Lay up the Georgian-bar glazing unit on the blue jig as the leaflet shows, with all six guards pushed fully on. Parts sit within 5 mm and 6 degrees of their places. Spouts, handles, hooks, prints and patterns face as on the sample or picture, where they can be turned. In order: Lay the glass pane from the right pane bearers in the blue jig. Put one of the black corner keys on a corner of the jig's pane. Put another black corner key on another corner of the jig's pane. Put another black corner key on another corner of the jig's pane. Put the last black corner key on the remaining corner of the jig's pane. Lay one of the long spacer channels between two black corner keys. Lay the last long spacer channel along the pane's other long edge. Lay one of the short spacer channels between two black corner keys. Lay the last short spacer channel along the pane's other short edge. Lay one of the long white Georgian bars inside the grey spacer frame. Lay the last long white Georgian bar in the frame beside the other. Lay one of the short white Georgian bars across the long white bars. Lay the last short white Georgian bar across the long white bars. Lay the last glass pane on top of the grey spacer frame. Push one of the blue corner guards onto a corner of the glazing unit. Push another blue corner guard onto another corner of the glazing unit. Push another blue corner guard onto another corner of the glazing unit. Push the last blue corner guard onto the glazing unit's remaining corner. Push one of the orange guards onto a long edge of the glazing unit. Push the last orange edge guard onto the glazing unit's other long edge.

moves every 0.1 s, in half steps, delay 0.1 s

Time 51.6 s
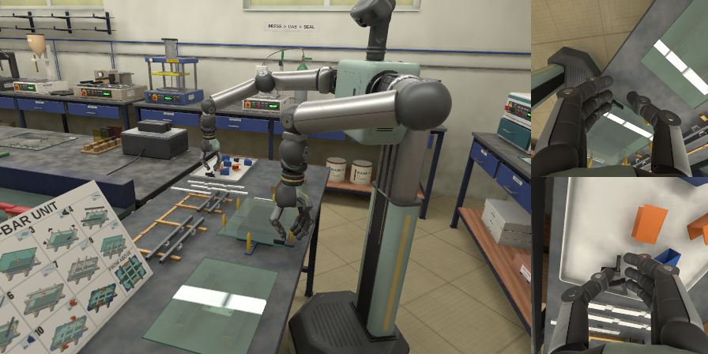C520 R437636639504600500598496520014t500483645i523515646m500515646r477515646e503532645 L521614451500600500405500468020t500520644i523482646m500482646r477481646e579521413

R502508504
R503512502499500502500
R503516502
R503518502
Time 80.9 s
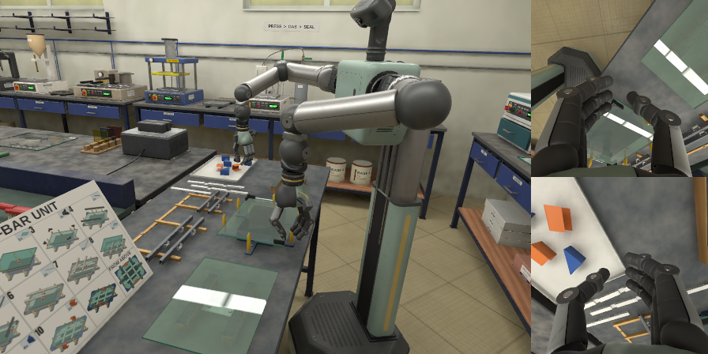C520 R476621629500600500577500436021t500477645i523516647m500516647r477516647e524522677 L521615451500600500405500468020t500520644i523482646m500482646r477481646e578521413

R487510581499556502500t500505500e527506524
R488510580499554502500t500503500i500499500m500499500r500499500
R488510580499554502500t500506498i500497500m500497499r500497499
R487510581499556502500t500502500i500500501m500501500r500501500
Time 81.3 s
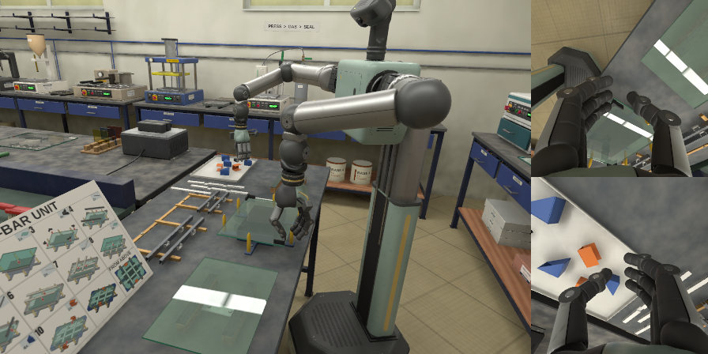C520 R472624649499600499539499408016t500481645i523515646m500515647r477515647e532524684 L521615451500600500405500468020t500520644i523482646m500482646r477481646e578520413

R486512578499556502500i500501500
R486514578499554502500i500502500
R487514581498554499500m500501500
R488514580498554499500
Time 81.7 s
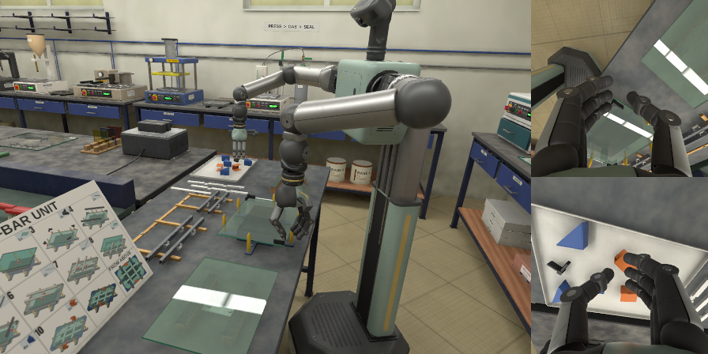C520 R468627667498600498498498400015t500483645i523515646m500515647r477515647e535527686 L521614451500600500405500468020t500520644i523482646m500482646r477481646e578520413

R486514578497556500500
R487516577499552502500
R489516568500546500500
R492516556500540500500
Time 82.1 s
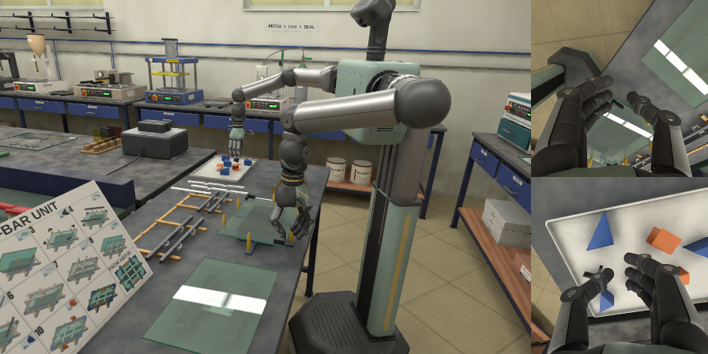C520 R465631682497600496462496407015t500483645i523516646m500515647r477515647e535529686 L521614451500600500405500468020t500520644i523482646m500482646r477481646e578520413

R494516540500528500500e480504486
R498512523500516500500e485506490
R499504509499508502500e493508495
R503502502e497504498
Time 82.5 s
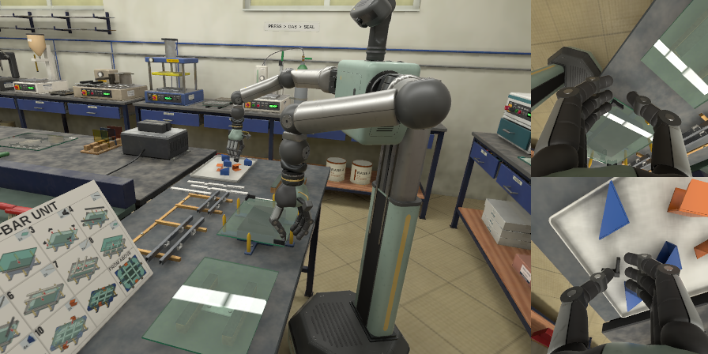C520 R463635691497600496442495419015t500483645i523516646m500515647r477515647e532531684 L521615451500600500405500468020t500520644i523482646m500482646r477481646e578520413

R503500500
hold
hold
hold
hold
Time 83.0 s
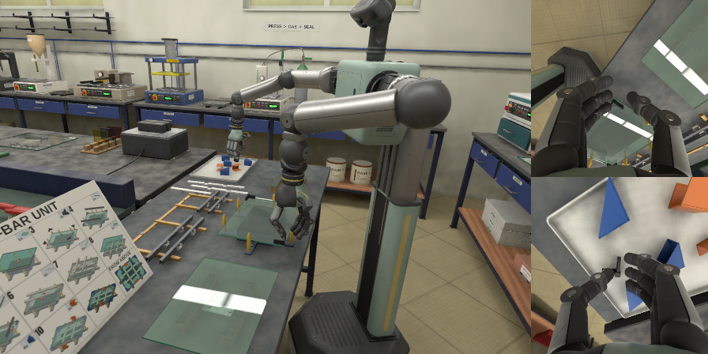C520 R463635692497600496442495419015t500483645i523516646m500515647r477515647e532531684 L521614451500600500405500468020t500520644i523482646m500482646r477481646e578520413

R503498495
hold
hold
hold
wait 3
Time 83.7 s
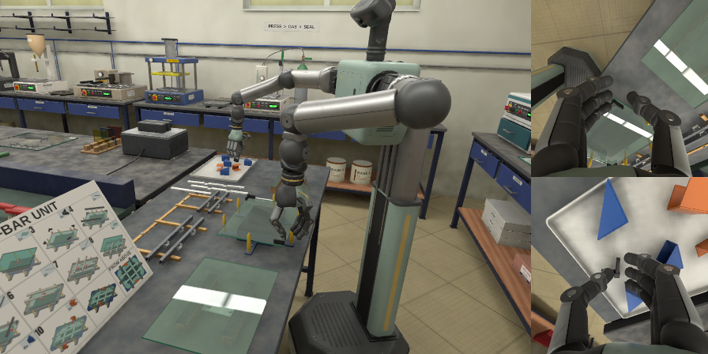C520 R463635691497600496442495419015t500483645i523516646m500515647r477515647e533531684 L521614451500600500405500468020t500520644i523482646m500482646r477481646e578520413

R503500500
R503502500
R503508500
R503514500
R503518500
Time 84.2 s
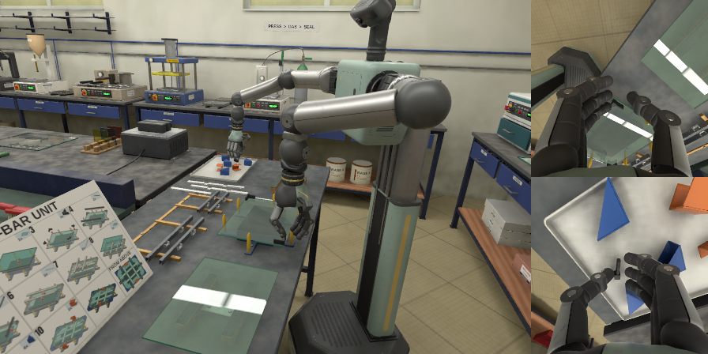C520 R463637691497600496442495419015t500483645i523516646m500515647r477515647e532532684 L521614451500600500405500468020t500520644i523482646m500482646r477481646e578520413

R503518500
R504514501
R503506500
hold
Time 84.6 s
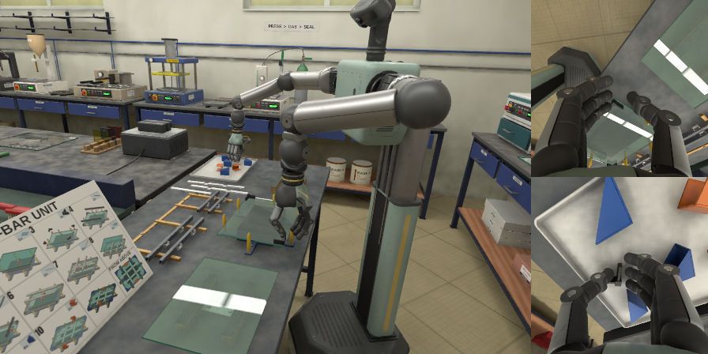C520 R464641691497600495442494419015t500483645i523516646m500515647r477515647e531534683 L521614451500600500405500468020t500520644i523482646m500482646r477481646e578520413

hold
R503498500t500501500i500499500m500498500r500498500
Rt500505500i500495500m500495500r500495500
hold
Rt500505500i500495500m500495500r500495500
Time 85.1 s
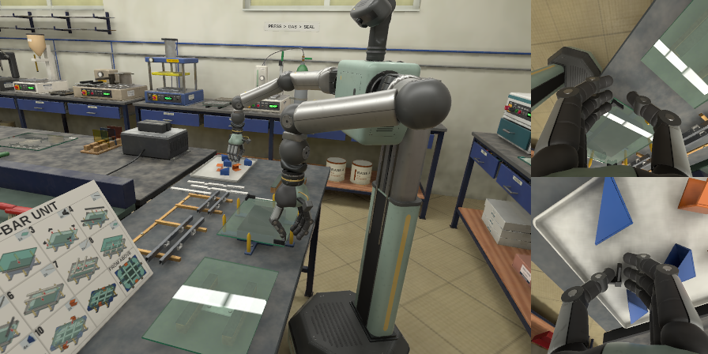C520 R463641691497600496442494419008t500486645i523512647m500512647r477512647e531534683 L521614451500600500405500468020t500520644i523482646m500482646r477481646e578520413

Rt500505500i500495500m500495500r500495500
Rt500505500i500495500m500495500r500495500
Rt500499500i500495500m500499500r500495500
Rt500502499i500500499m500498499r500499499
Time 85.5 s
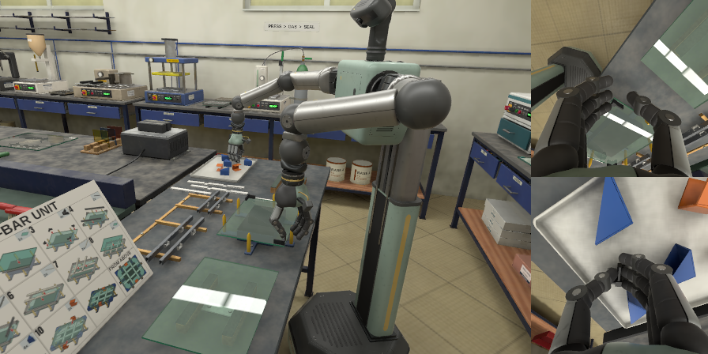C520 R464641691497600496442494419003t500488645i523507647m500510648r477508647e531534683 L521614451500600500405500468020t500520644i523482646m500482646r477481646e578520413

Rt500506498i500499499m500496498r500499499
Rt500507497
Rr500498499
R501496498m500495498
